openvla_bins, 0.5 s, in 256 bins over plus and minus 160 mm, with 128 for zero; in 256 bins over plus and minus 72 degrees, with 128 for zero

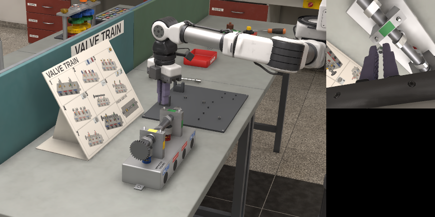R 0 -28 1679, -3 92 40, 62 33 -71, 9. Base. Camera 1671, 3 -92 -39

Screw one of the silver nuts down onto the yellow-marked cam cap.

110 142 80 129 95 113 0 128 128 128
